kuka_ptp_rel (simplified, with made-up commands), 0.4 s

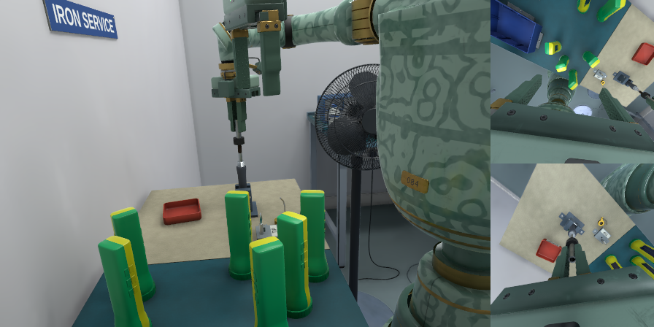R joints 93 82 -90 127 122 -106 -138, 352 -359 228, 1 0 -100, -61 79 0, 12. L joints 121 8 -98 92 147 -103 113, 411 -26 358, 0 0 -100, 0 -100 0, 110. Torso joints 370. Base. Camera 564 434 400, -26 -92 -31, -95 29 -7

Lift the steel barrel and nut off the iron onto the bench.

R: PTP_REL {A1 4.07, A2 -0.10, A3 2.81, A4 -0.20, A5 8.32, A6 -7.25, A7 3.66}
R: GRIP(0.0)
L: PTP_REL {A1 -0.02, A2 -0.03, A3 -0.01, A4 -0.09, A5 0.01, A6 -0.02, A7 -0.04}
